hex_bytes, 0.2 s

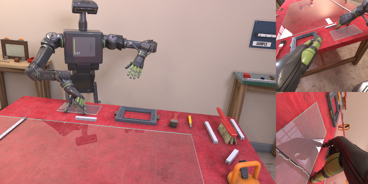R -312 581 1189, -6 81 -58, 100 0 -10, 65, tips 15 -7 124, 15 101 125, 6 43 74, -10 40 66, -21 39 59. L -29 441 1522, -43 90 3, 4 -1 100, 29, tips 56 -104 74, 26 -143 97, 5 -153 102, -18 -145 98, -40 -123 86. Base. Camera 593, 2 35 94, 100 -7 0

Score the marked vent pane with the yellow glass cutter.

8018067F980080080053C800800800800800800800800800800800800800800800800800800800800800B17800800800800800800800800800800800800800800800800800800
